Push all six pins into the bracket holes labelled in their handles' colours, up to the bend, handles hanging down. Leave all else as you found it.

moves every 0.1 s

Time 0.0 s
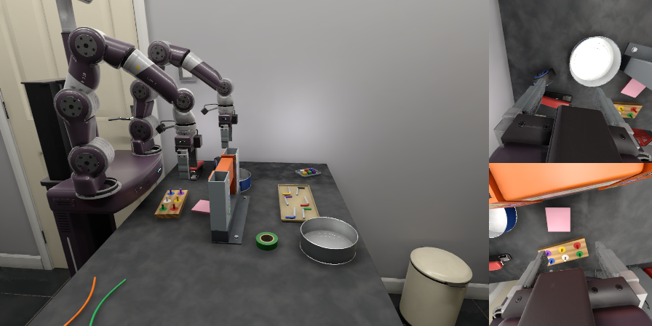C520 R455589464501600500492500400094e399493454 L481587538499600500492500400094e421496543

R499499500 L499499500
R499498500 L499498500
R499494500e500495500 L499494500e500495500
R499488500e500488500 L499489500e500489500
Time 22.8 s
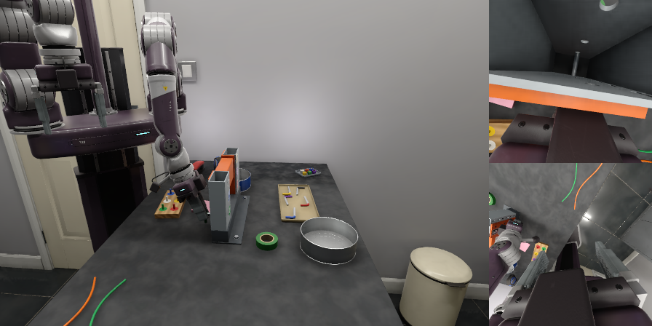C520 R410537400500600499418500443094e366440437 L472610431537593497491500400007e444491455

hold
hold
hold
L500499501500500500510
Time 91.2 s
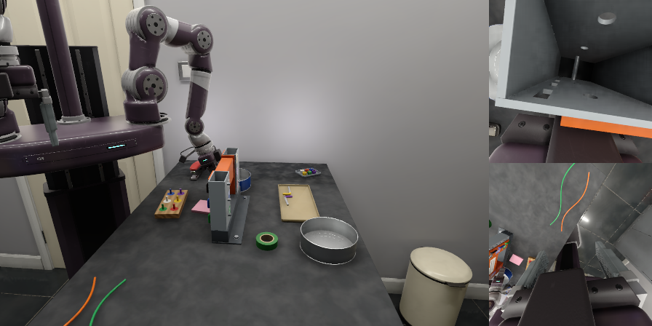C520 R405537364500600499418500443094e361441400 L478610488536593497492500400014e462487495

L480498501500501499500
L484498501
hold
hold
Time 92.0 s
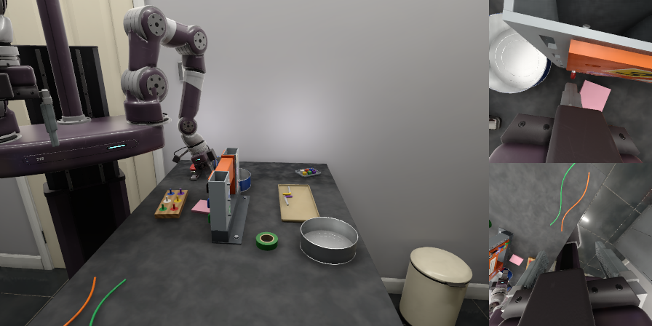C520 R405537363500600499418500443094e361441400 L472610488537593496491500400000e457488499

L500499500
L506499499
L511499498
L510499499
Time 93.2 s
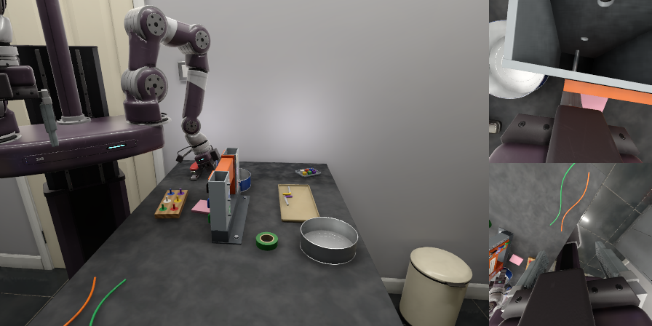C520 R405537363500600499418500443094e361441400 L475610488537593496491500400000e459487498

L488490530502511502518
L491488544503515503500
L498487554504519504500
L510489556505523505500
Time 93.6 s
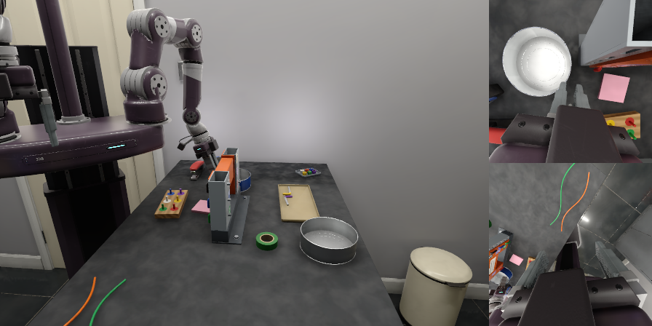C520 R405537363500600499418500443094e361441400 L472605506533594492469503405018e453481509

L523491551505527505500
L539495534504529505500
L551499514503530505500
L555503495502528503500
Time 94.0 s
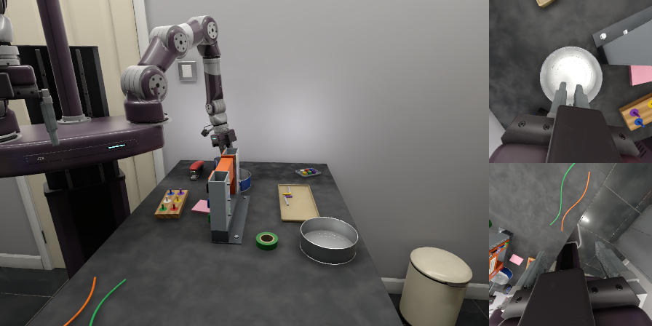C520 R405537364500600499418500443094e361441400 L488603522520597485432503427018e467479518

L555505480501525502500
L552505471501522501500
L550506465500520500500
L548508461499518500500
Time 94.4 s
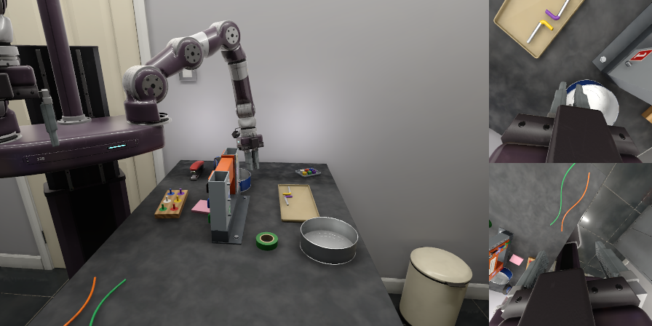C520 R405537363500600499418500443094e361441400 L511606511511597481411501455018e485484507

L545510460499517500500
L542512459498517500500
L538514458498516499500
L531516464498515499500
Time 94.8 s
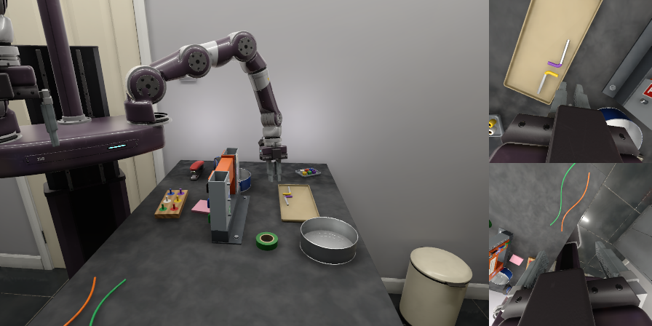C520 R405537363500600499418500443094e361441400 L529612493504597477402500479018e498494494

L524518471498513499500
L515517480498508499500
L507514489498504499500
L502507496499502499500
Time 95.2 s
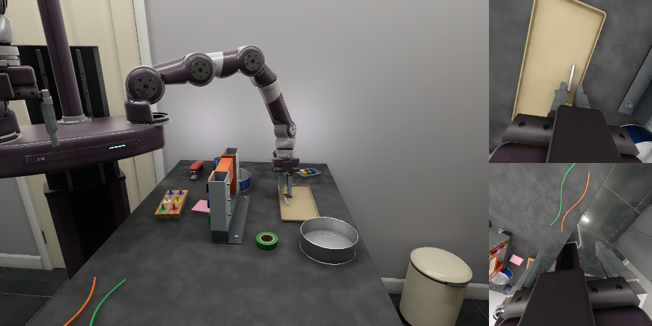C520 R405537363500600499418500443094e361441400 L537620485501597474400499493018e503504488

L500501499
hold
hold
hold
hold
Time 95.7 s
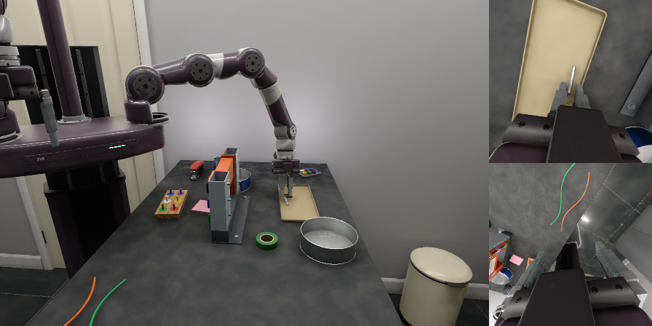C520 R405537363500600499418500443094e361441400 L537620484501597474400500494018e503505488

hold
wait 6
L500503500
L500507500500501499500
L500509500
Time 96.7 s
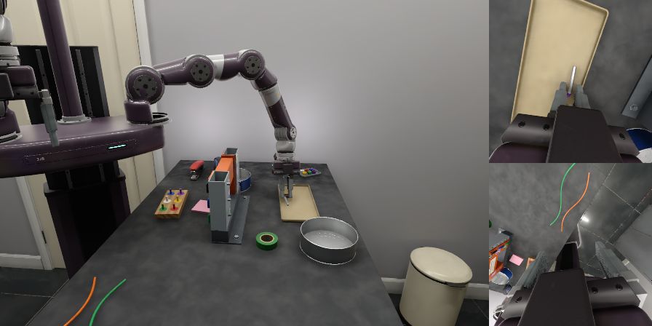C520 R405537363500600499418500443094e361441400 L537622484501597474400500494018e503506488

L500507500
L499504500
hold
hold
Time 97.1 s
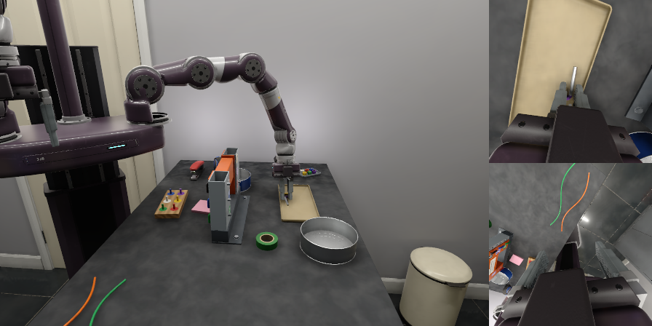C520 R405537363500600499418500443094e361441400 L538624484502597474400500495018e504508488

hold
L499499500
L499498500500500500482
hold
hold
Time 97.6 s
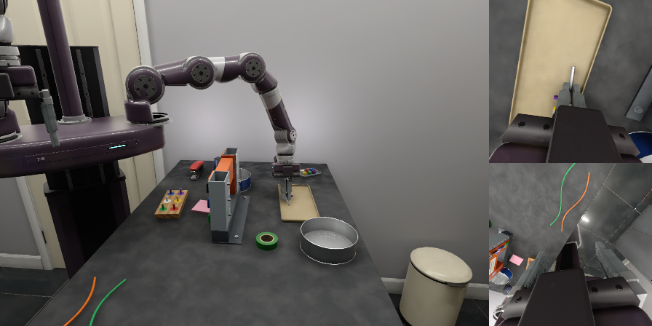C520 R405537363500600499418500443094e361441400 L538624484502597474400500495008e504508488

hold
hold
hold
L493482503500496500500
L486465508501492501500
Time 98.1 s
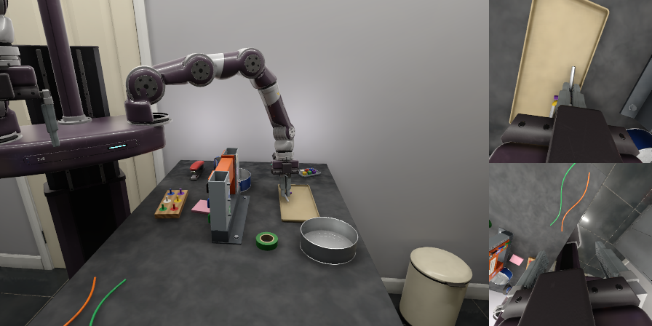C520 R406537363500600499418499443094e361441400 L536619486503597475400501490007e503505489

L475457514502486502500
L465455520502480502500
L459455522502478502500
L456458523502477502500
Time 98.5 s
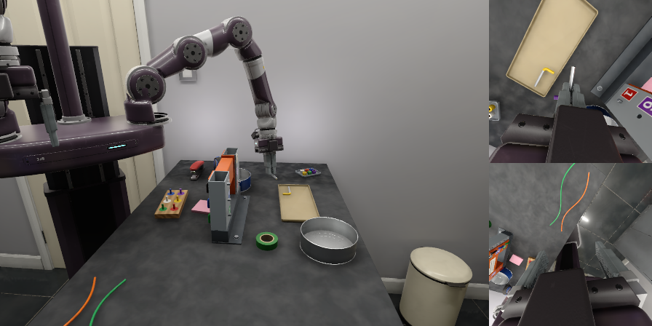C520 R405537363500600499418500443094e361441400 L521600494509598480408500462007e493483493

L453462522501476502500
L451464522501475502500
L449466521501473501500
L447469519501472500500
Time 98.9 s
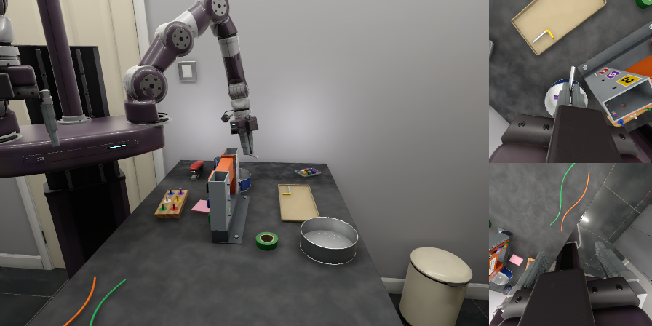C520 R405537364500600499418499443094e361441400 L501585504516598486430501429007e475464497

L445473516500471500500
L442477513499469500500
L440485505498466499500
L442495496498466498500
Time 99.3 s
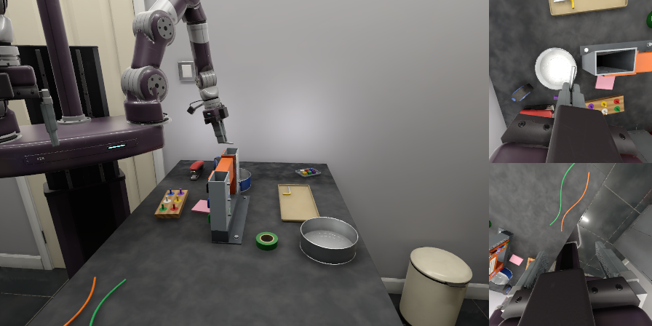C520 R405537364500600499418499443094e361441400 L476576508524597494472501404007e454453497

L451511481498474498500
Re500499500 L463525468499485500500e480521487
L481531465500493501500
Re500499500 L495530469e503528486
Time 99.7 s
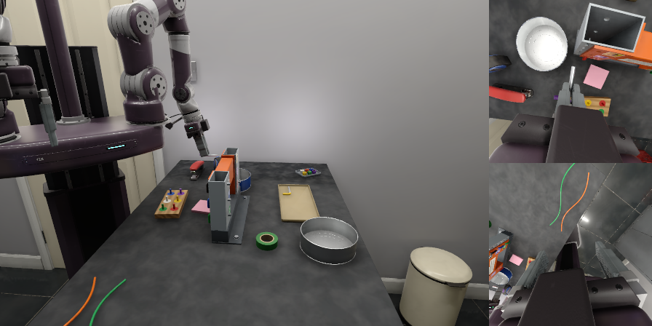C520 R405537363500600499418500443094e361441400 L463587496526597498492500400007e444461491

Re500498500 L503523479e509522494
Re501498499 L505515488e510515498
L503507494
hold
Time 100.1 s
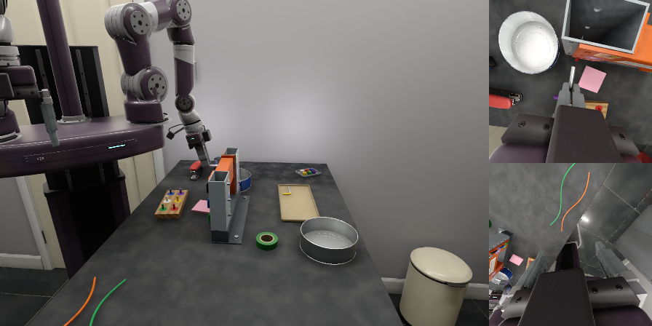C520 R405537364500600499418500443094e361440400 L465593491525597498491500400007e447468489

hold
hold
L500500500
hold
hold
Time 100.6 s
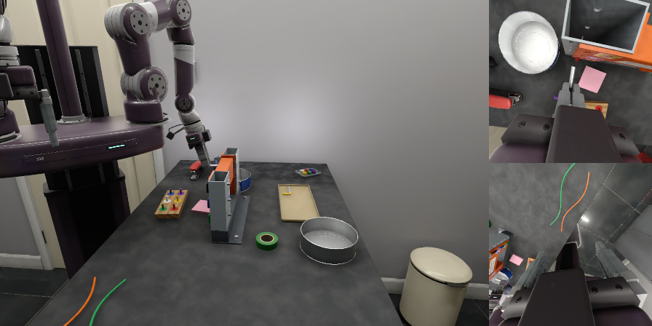C520 R405537363500600499418500443094e361440400 L465593491525597498492500400007e448468489

hold
hold
L503502495500503500500
L507504491500506500500e511504501
L509503492
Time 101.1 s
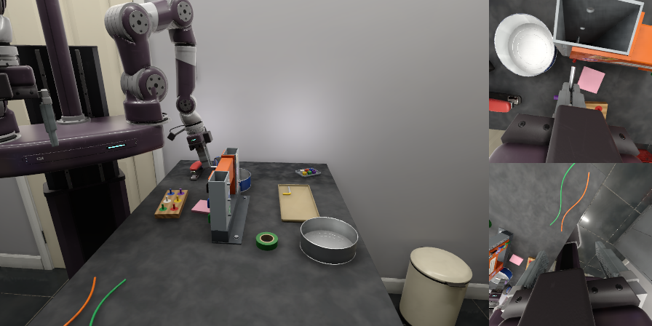C520 R405537363500600499418500443094e361440400 L467594489525597497487500401007e450469489

L509501496
L505499498
hold
L500499500
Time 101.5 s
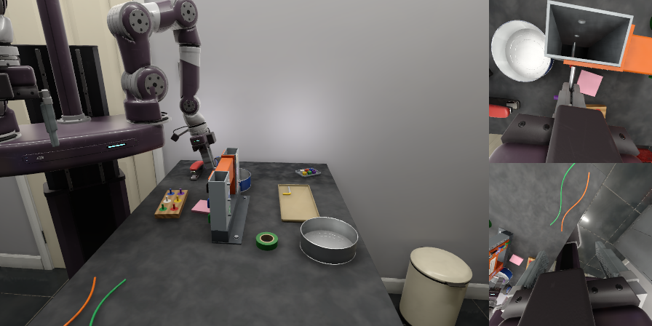C520 R405537363500600499418500443094e362440400 L469594488525597496486500401007e452469488

hold
hold
hold
L499499500500498500500
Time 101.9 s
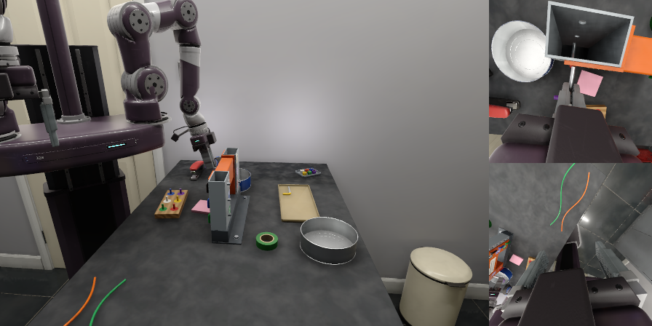C520 R405537363500600499418500443094e362440400 L469594488525597496487500401007e452469488

Re500501500 L499499500500495500500e503500502
hold
L500500500
hold
L500499499
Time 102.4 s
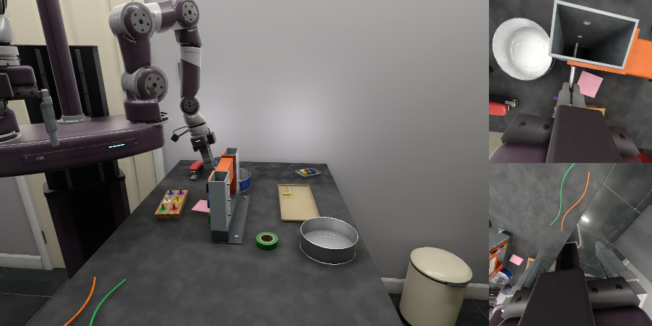C520 R405537364500600499418500443094e361440400 L469595489525597497491500400007e453469489

L500499499
hold
hold
hold
L501499500
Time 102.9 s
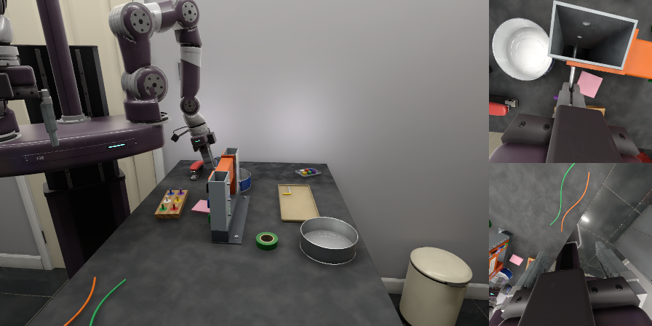C520 R405537363500600499418500443094e361440400 L470594488525597497491500400007e453469488

L503499499
L504499499
L504499499
hold
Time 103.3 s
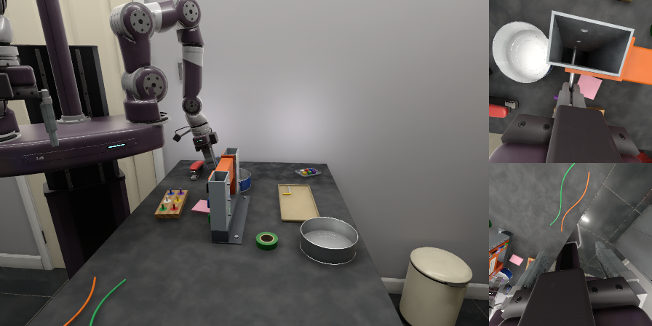C520 R405537363500600499418500443094e361440400 L471594488525597497491500400007e455469488

hold
hold
L505499499
L511499498500499500500
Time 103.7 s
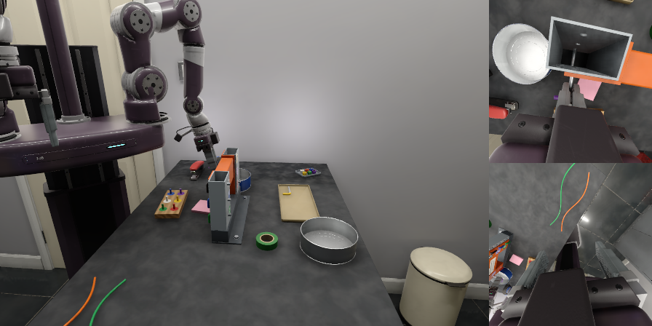C520 R405537363500600499418500443094e361440400 L473594488525597498491500400007e455469487

L513499498
L512499498
L507499498
L502499498499500499533
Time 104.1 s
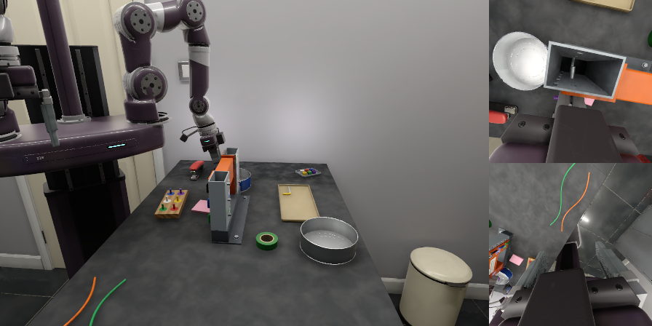C520 R405537364500600499418500443094e361440400 L477594488525597498492500400007e459469486

hold
L499499499
hold
L499498500
